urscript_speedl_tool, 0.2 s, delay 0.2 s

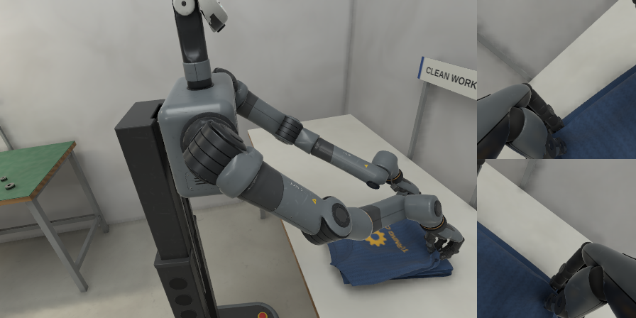R 544 765 629, -5 100 1, 100 5 5, 2, tips 18 34 124, 24 53 126, 6 52 125, -13 47 121. L 540 765 827, -5 100 0, -100 -5 -2, 5, tips 13 -32 124, 24 -52 126, 6 -54 125, -13 -50 122. Base. Camera 1655, -5 51 86, 99 11 0

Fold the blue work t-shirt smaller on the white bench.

speedl(in_tool([0.000, 0.000, 0.000, 0.00, 0.00, 0.00]), a=5) # right
rq_move(255) # right
set_thumb([0.000, 0.000, 0.000]) # right
set_index([0.000, 0.000, 0.000]) # right
set_middle([0.000, 0.000, 0.000]) # right
set_ring([0.000, 0.000, 0.000]) # right
speedl(in_tool([0.000, 0.000, 0.000, 0.00, 0.00, 0.00]), a=5) # left
rq_move(255) # left
set_thumb([0.000, 0.000, 0.000]) # left
set_index([0.000, 0.000, 0.000]) # left
set_middle([0.000, 0.000, 0.000]) # left
set_ring([0.000, 0.000, 0.000]) # left
set_base([0.005, 0.000, 0.00])
